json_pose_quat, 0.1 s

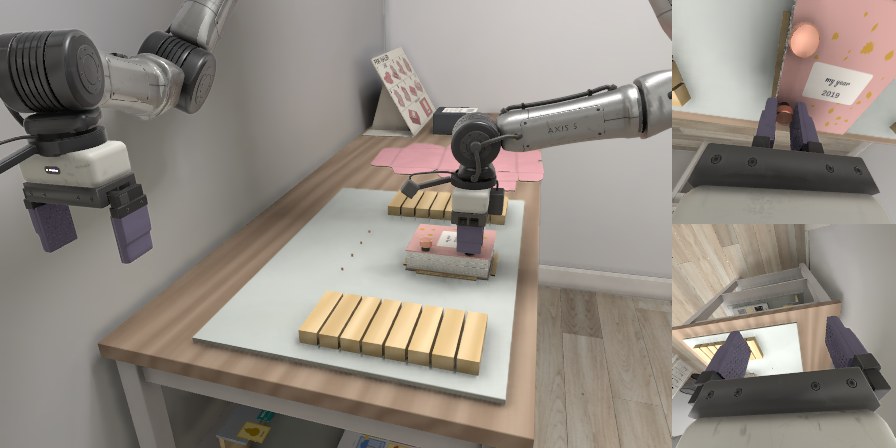R 580 -222 1005, 0 0 -100, 0 -100 0, 94. L 159 125 844, 0 0 -100, -100 0 0, 20. Base. Camera 949 199 1224, -85 -34 -40, -34 94 -6
{"right": {"position": [0.580, -0.222, 1.005], "rotation": [0.000, 1.000, 0.000, 0.000], "gripper": 0.094}, "left": {"position": [0.159, 0.125, 0.844], "rotation": [0.000, -0.708, 0.706, 0.000], "gripper": 0.020}, "base": [0.000, 0.000, 0.000]}

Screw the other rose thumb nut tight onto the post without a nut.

{"left": {"position": [0.159, 0.125, 0.841], "rotation": [0.000, -0.527, 0.850, 0.001], "gripper": 0.000}}
